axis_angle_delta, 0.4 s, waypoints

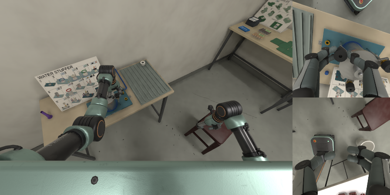R 350 -348 970, 1 1 -100, 7 -100 -1, 26, tips 0 -22 130, 12 21 131, -12 21 131. L 583 208 956, -1 -1 -100, -68 73 0, 23, tips 0 20 146, 12 -18 146, -12 -21 146. Base. Head 0 57. Camera 121 -2 1654, 54 0 -84, 0 -100 0

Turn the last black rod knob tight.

right position: 0.0 0.1 0.0; rotation: -0.89 0.45 0.00 0.1; gripper: 2.6; thumb: 0.0 -0.1 0.1; index: 0.0 0.0 0.0; middle: 0.0 0.0 0.0
left position: 0.4 0.4 0.0; rotation: 0.00 -0.01 -1.00 51.0; gripper: 0.8; thumb: 0.0 -1.5 -0.6; index: 0.0 0.8 -0.3; middle: 0.0 1.0 -0.3
base: 0.0 0.0 0.0
